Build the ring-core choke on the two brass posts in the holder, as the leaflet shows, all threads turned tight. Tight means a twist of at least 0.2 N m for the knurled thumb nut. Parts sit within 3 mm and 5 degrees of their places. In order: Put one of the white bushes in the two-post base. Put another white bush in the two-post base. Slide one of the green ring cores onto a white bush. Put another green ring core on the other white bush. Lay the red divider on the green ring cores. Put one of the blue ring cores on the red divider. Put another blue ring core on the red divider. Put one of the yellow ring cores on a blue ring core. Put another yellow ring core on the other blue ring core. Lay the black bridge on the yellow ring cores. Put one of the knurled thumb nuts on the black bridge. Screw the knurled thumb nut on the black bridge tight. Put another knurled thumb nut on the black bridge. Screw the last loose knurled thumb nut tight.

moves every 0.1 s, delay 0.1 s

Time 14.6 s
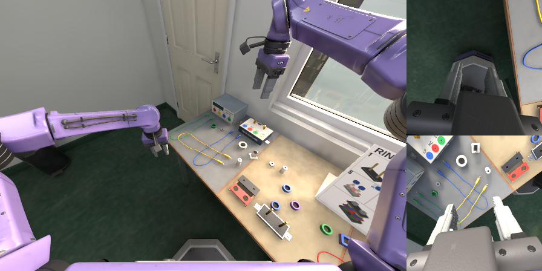C547 R553564363500600500514500401059e581526287 L453629343500600500598500520038e396547288 E500547

R501500500 B500500420
B500500420
B500500422
B500500426
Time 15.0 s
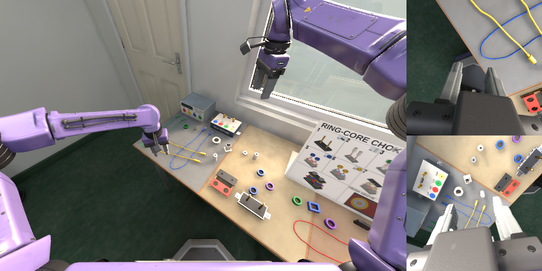C547 R553564363500600500513500401059e582526286 L453629343500600500598500520038e396547288 E500547

L500500500 B500500431
B500500438
B500500446
L499500499 B500500455
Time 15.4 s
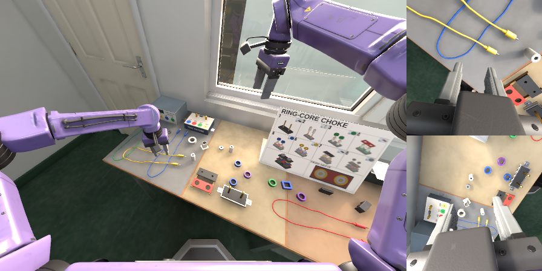C547 R553564363500600500513500401059e582526286 L453629343500600500598500520038e396547288 E500547

R498500500 B500500465
B500500476
L498500500 B500500488
R497499500500499500500 L498500500500499500500
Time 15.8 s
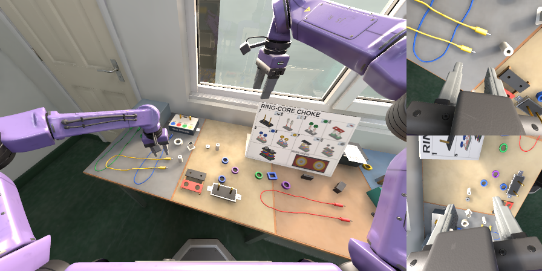C547 R553564364500600500513500401059e581526286 L453629343500600500598500520038e395547288 E500547

hold
hold
R500500500
hold
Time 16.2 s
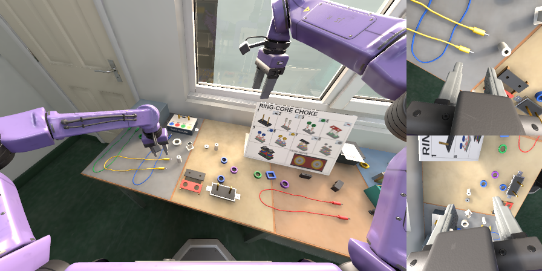C547 R553564364500600500514500401059e582526286 L453629343500600500598500521038e396547288 E500547

hold
hold
L505505503
L512511506
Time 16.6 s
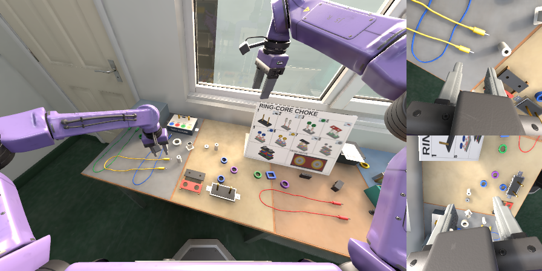C547 R553564364500600500514500401059e581526286 L453629343500600500598500521038e396547288 E500547

L522519510
L528525514
L532529515
L532529515e529517524
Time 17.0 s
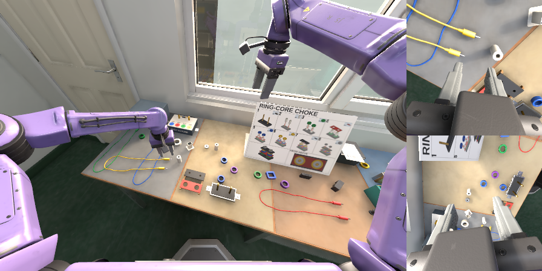C547 R553564364500600500514500401059e581526286 L459635346500600500598500521038e401549293 E500547

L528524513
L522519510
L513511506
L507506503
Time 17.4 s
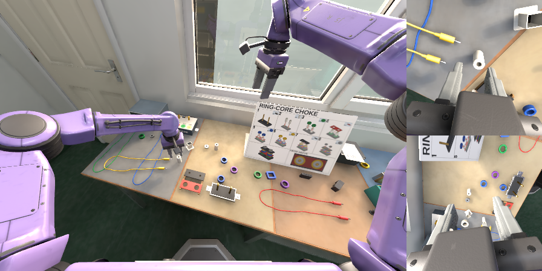C547 R553564364500600500514500401059e581526286 L468643350499600500598501521038e410553299 E500547

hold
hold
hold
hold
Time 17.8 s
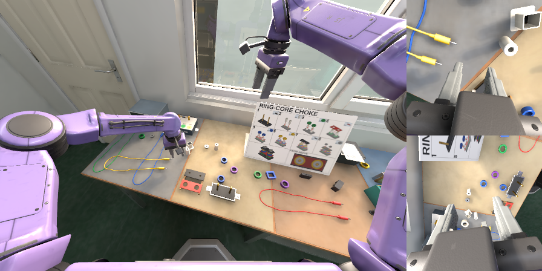C547 R553564364500600500514500401059e581526286 L469643351500600500598500521038e411554300 E500547

hold
L506500507500508500500
L512500515499517500500
L521500525499529500500
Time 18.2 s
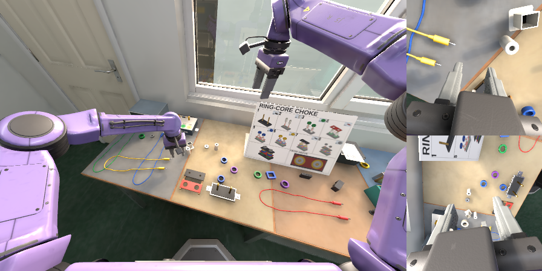C547 R553564364500600500514500401059e581526287 L470643352500600500599500517038e412554301 E500547

L526500532500536500500e529523516
L526500531500535500500
L522500525500529500500
L514500516500519499500
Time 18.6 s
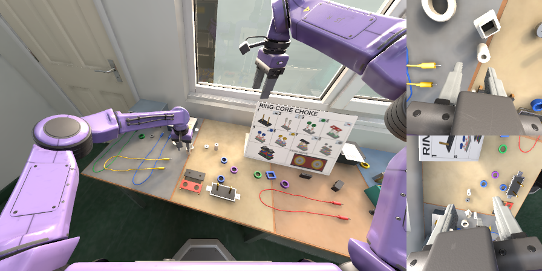C547 R553564364500600500514500401059e581526286 L477643361500600499598500481038e420560305 E500547

hold
L503500503
L501500501501501500500
hold
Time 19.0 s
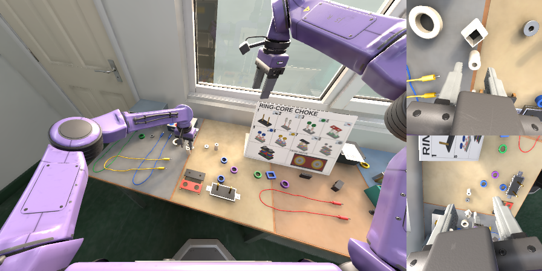C547 R553564364500600500514500401059e581526286 L480644364500600499595499469038e424563307 E500547

hold
L500501500500497500500
L499502501500494500500
L499504501500489500500
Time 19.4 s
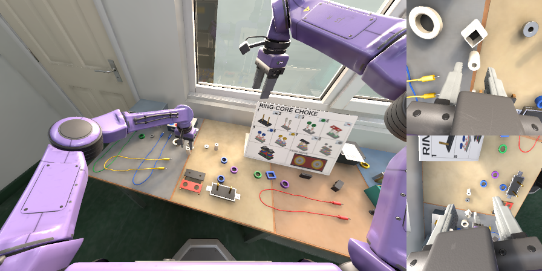C547 R553564364500600500514500401059e581526286 L480644364500600500596500471038e424563307 E500547

L500506501500487500500
L501510501500488500500
L501515501500491500500
L500519500e502511502
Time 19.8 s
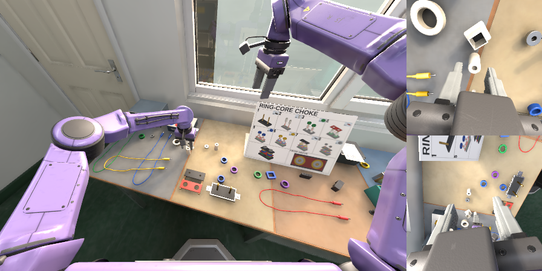C547 R553564364500600500514500401059e581526286 L480646365500600500599500483038e425563307 E500547

L500520500e501513502
L500515500
hold
hold
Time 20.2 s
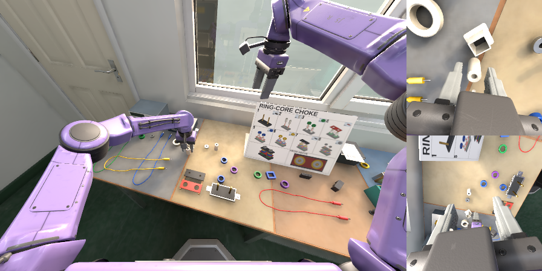C547 R553564364500600500514500401059e581526286 L480652365500600500599500486038e426567308 E500547

L500501500500500500495
hold
L499500500500500500495
hold
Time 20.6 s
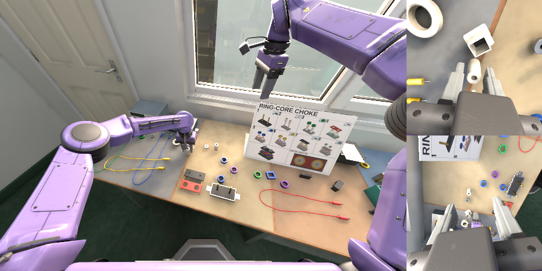C547 R553564364500600500514500401059e581526286 L480652365500600500599500486028e426567308 E500547

L500500500501500500495
hold
L500500499500499500495
hold
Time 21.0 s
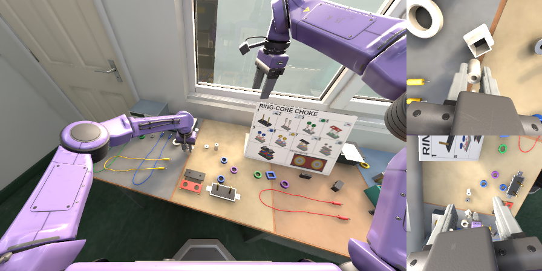C547 R553564364500600500514500401059e581526286 L480652365500600500599500486021e426567308 E500547

hold
L500500500500500500500
L500500500500500500495
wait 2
R496509501 L500489500
R491521502500500500497 L501476499
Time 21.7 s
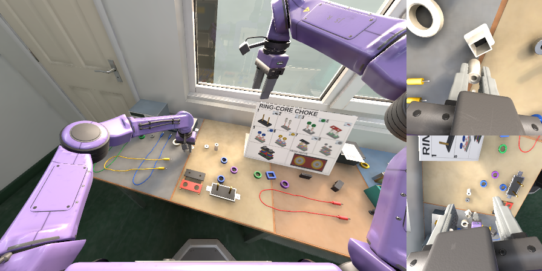C547 R553564364500600500514500401059e581526286 L480652365500600500599500487021e426567308 E500547

R484536503 L503458496
R478548505500500500497 L507446490e492470492
R475557505 L515446476e493467491
R472562506500500500497 L524453462e495467490
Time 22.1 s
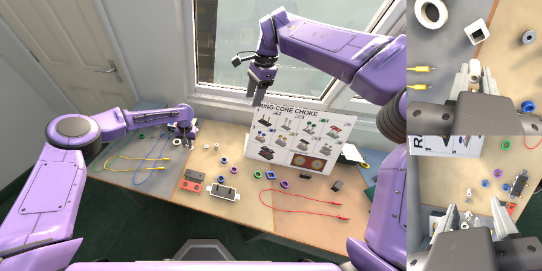C547 R548576365500600500514500401053e582529288 L481640363500600500599500487021e425561306 E500547

R472563506 L531464450e499468490
R471564506500500501497 L536473443e504470491
R472564506 L539480440e508473491
R471565506501500501497 L540483438e512475492
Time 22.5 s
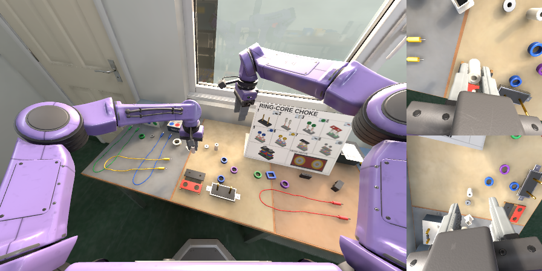C547 R539596367501600500514499401047e582536294 L491628348500600501599500487021e424550303 E500547

R471565507501500500500 L540485438e516476492
R471564507 L540485437e519477492
R471564507 L539489439e523479493
R472564507500500500495 L536494443e524483494
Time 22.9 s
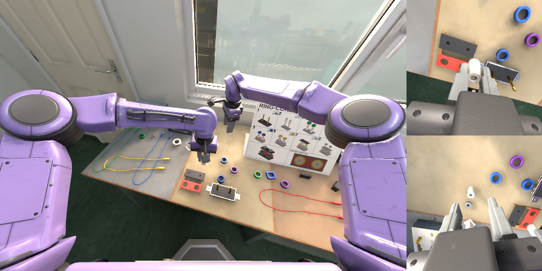C547 R530616369501600500514500401044e577545300 L504623329500600501599500487021e428542300 E500547

R474563506 L527505458e521492498
R476560506 L516514474
R483550504 L507514487
R489538503
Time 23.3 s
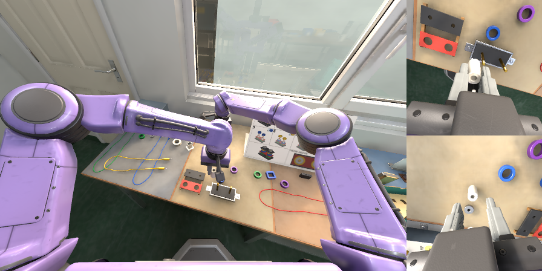C547 R522636371500600499513499401039e569556306 L512624316500600500599500487021e435538299 E500547

R495523501 L501504498
hold
R500504500
hold
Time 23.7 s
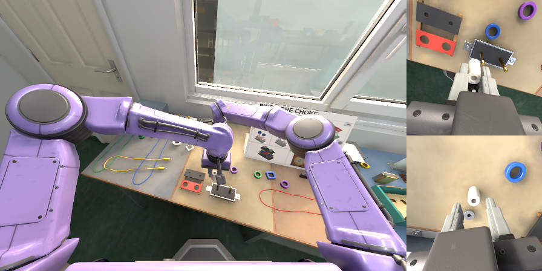C547 R520643371500600500514500401039e567562307 L512626315500600500599500487021e436539300 E500547

hold
hold
L505504496
L510509492
L514514489
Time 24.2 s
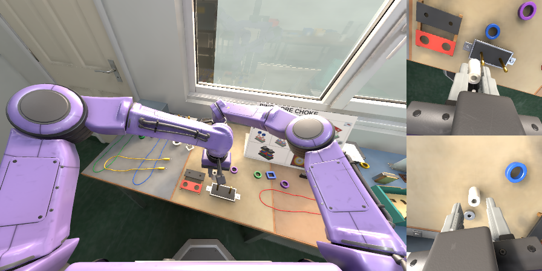C547 R520644372500600500514500401039e567562307 L512626315500600500599500487021e436539300 E500547

L513515490
L510511493
L505506496
hold
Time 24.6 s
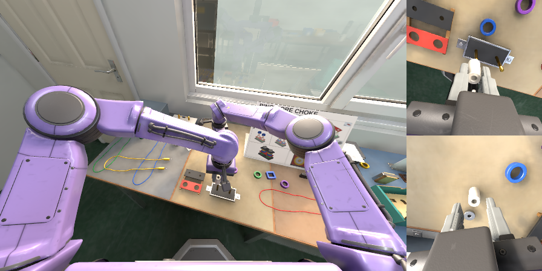C547 R520644372500600500514500401039e567562307 L516630312500600500599500487021e441540300 E500547

hold
hold
L500501499
L500503499
L500505499
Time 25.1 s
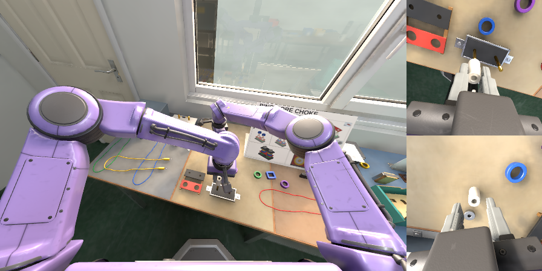C547 R520644372500600500514500401039e567562307 L517631311500600500599500487021e441540300 E500547

L500506500e501505503
L500507500e501506503
L500507500e500506503
L500507500
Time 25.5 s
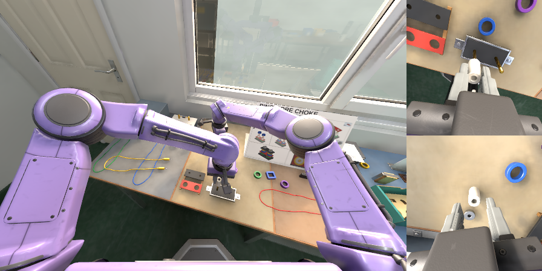C547 R520644372500600500514500401039e567562307 L517633311500600500599500487021e442542301 E500547

L500507500
L500507500
L500507500
L500507500
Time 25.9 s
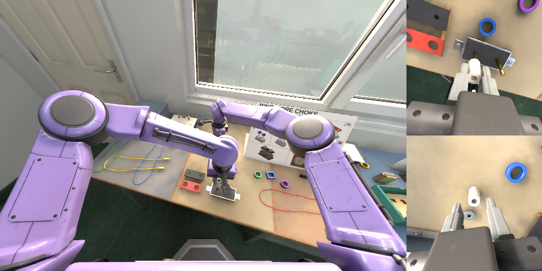C547 R520644372500600500514500401039e567562307 L517635311500600500599500487021e442543302 E500547

L500507500
L500507500
L500507500
L500507500
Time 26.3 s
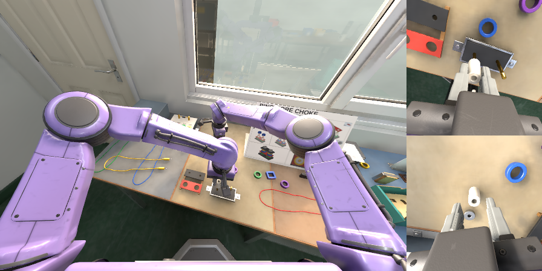C547 R520644372500600500514500401039e567562307 L517638311500600500599500487021e443544302 E500547

L500507500
L500507500
L500507499
L500507499
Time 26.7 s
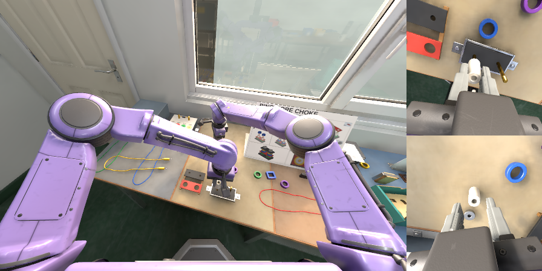C547 R520644372500600500514500401039e567562307 L517640311500600500599500487021e444545302 E500547

L500507500
L500507500
L500507500
L500507500
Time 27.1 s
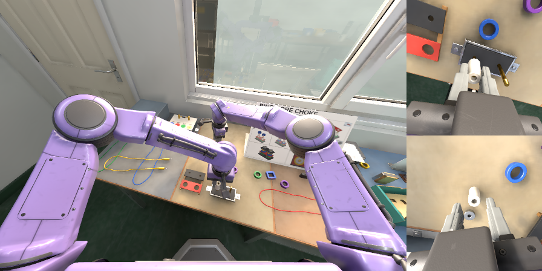C547 R520644372500600500514500401039e567562307 L517642311500600500599500487021e444546303 E500547

L500507500e500505502
L500507500e499507503
L500507500
L500507500
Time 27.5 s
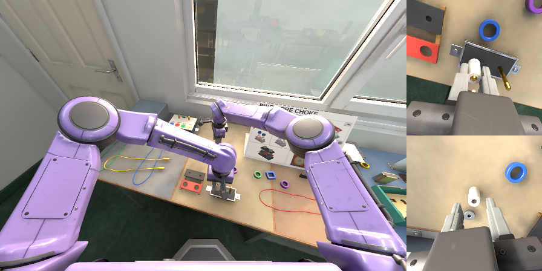C547 R520643372500600500514500401039e567562307 L517645311500600500599500487021e445547303 E500547

L500507500
L500507499
L500507499
L500507500
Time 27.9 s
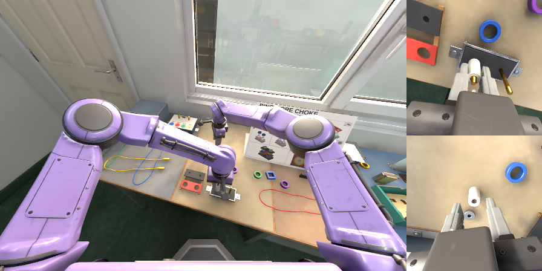C547 R520644372500600500514500401039e567562307 L517647311500600500599500487021e445549304 E500547

L500507500
L500506500
hold
L500500500
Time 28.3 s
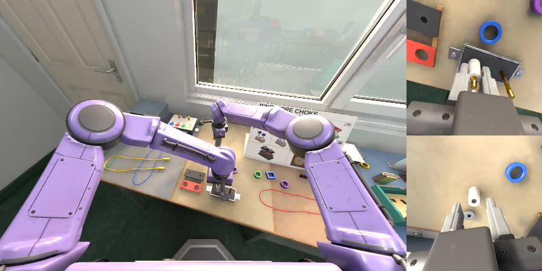C547 R520643372500600500514500401039e567562307 L517649311500600500599500487021e446550304 E500547

hold
hold
hold
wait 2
R500509500
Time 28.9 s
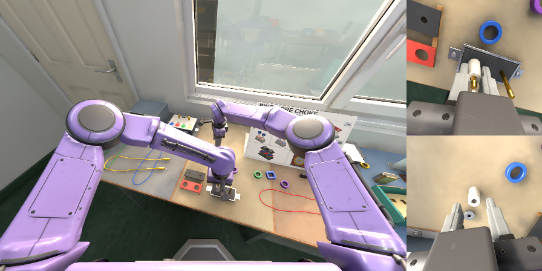C547 R520643372500600500514500401039e567562307 L517648311500600500599500487021e446550304 E500547

R501518499
R501526499
R500526500
R500519500
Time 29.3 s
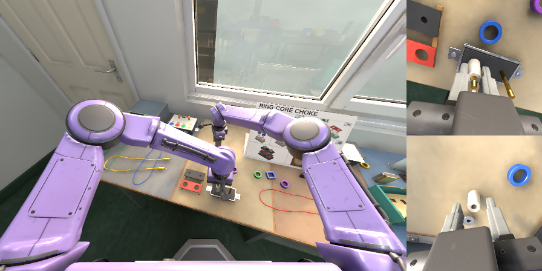C547 R520649371500600500514500401039e567565308 L517648311500600500599500487021e446549304 E500547

hold
hold
R500501500500500500495 L500500499
hold
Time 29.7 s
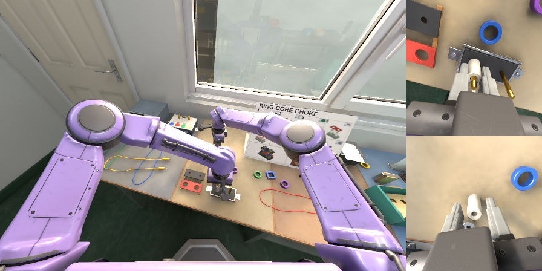C547 R520653371500600500514500401039e566568308 L517649311500600500599500487021e446549304 E500547

R500500500500500500495
hold
R500500500500500500495
hold
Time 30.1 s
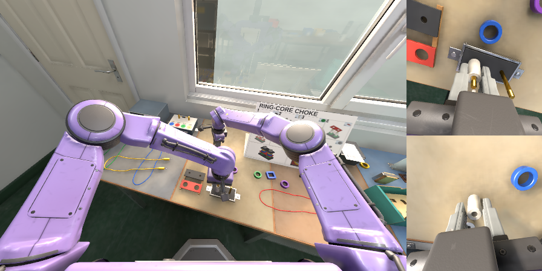C547 R520653371500600500514500401024e566568308 L517649311500600500599500487021e446549304 E500547

R500500500500500500495
hold
R500500499500500500495
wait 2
R500500500
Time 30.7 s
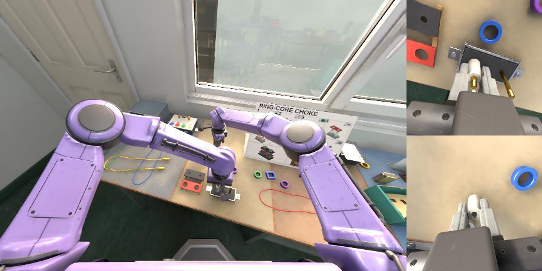C547 R520653371500600500514500401021e566568308 L517649311500600500599500487021e446549304 E500547

hold
hold
L500500500500500500510
hold
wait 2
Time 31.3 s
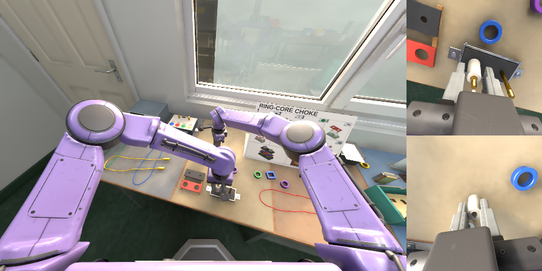C547 R520653371500600500514500401021e566568308 L517649311500600500599500487031e446549304 E500547

L500498500
L500489500
R500498500 L498478501
R500489500 L492467506501499500500
R500477500 L483461512502498500503e476479492
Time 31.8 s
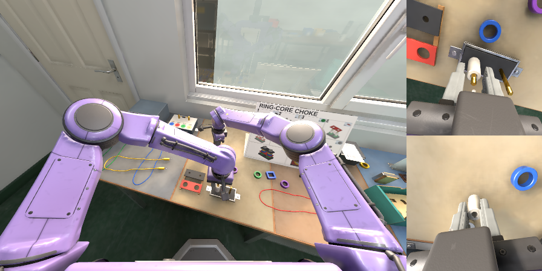C547 R520653371500600500514499401021e566568308 L517646311500600500599500487031e445548304 E500547

R500460498 L469468523503497500500e465484493
R500447494 L456480532504497500500e458491494
R503442482 L447492540504497501500e454497494
R506445468 L443499543505496501503e454502494
